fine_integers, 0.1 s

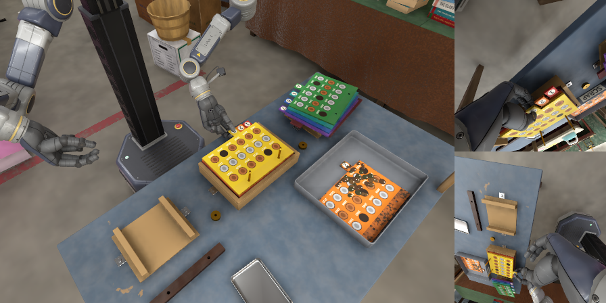R 536 -353 213, 49 85 -20, -10 -18 -98, 19, tips 15 30 124, 24 64 125, 6 64 125, -10 40 66, -22 40 59. L 606 28 58, 100 -6 -2, 2 0 100, 5, tips 15 -39 123, 24 -60 124, 6 -60 125, -10 -43 56, -22 -42 51. Base. Camera 1064 -380 727, -47 40 -79, 66 75 -2
53564,-35305,21294,-17306,4586,-3738,1905,1504,2960,12389,2391,6370,12540,618,6359,12538,-978,4006,6611,-2176,3959,5904,60633,2801,5810,12499,11730,11530,531,1460,-3940,12339,2404,-5961,12418,558,-5981,12504,-1011,-4270,5599,-2180,-4167,5095,0,0,0

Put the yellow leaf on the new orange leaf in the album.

53553,-35304,21298,-17315,4582,-3741,1913,1517,2949,12390,2419,6451,12548,652,6379,12452,-981,3998,6610,-2163,3960,5911,60388,2742,5753,12708,12636,11708,1919,1456,-3090,12443,2402,-6719,12520,608,-6538,12504,-1012,-4220,5949,-2180,-4017,5445,4,-19,3
